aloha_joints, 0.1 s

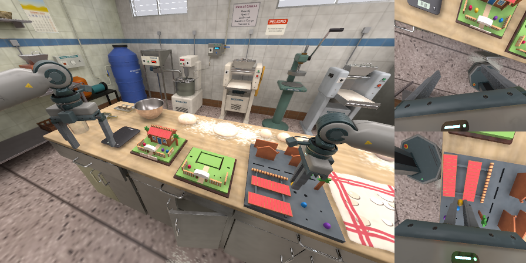R joints 106 80 -103 132 -86 91 -11, 410 -414 134, 0 -1 -100, 89 -45 0, 17. L joints 105 57 -88 102 -79 102 -134, 575 364 253, 0 0 -100, 0 -100 0, 128. Torso joints 752. Base. Camera 143 -9 594, 81 -7 -58, -9 -100 0
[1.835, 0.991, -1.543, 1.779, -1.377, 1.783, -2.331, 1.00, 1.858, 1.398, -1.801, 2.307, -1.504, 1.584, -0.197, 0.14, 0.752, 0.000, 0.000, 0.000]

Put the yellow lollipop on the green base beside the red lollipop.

[1.833, 0.993, -1.543, 1.781, -1.377, 1.781, -2.331, 1.00, 1.854, 1.216, -1.806, 2.289, -1.480, 1.530, -0.041, 0.09, 0.752, 0.000, 0.000, 0.000]
